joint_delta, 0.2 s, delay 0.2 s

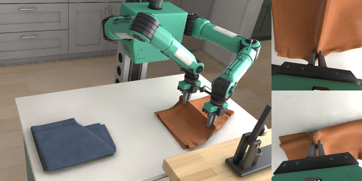R joints 114 7 -124 112 -76 54 90, 451 24 57, 1 0 -100, -5 100 0, 9. L joints 91 17 -100 81 92 -81 -114, 645 31 56, 0 0 -100, -4 100 0, 10. Torso joints 563. Base. Camera 1428 -873 885, -73 44 -53, 45 89 12

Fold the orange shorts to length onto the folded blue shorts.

R528518529507536531481497 L525503517505519472500495 B500500500
